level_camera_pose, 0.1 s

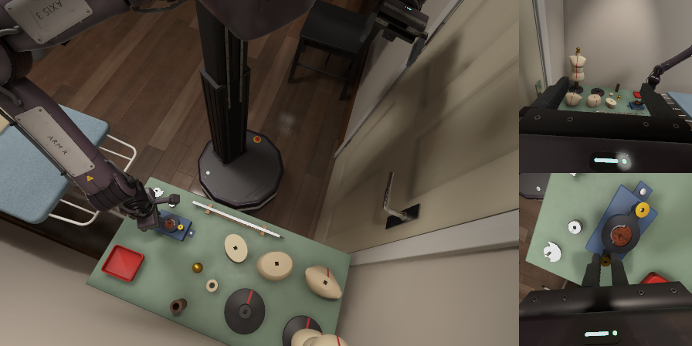R -258 823 189, 0 100 0, 28 0 -96, 15. L 327 403 494, -45 7 -89, -89 -10 44, 110. Base. Camera 886, 7 92 39, 100 -8 0
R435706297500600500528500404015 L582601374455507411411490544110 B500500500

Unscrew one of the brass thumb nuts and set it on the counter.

R435706297500600501489500401030 L581601374455507411411490544110
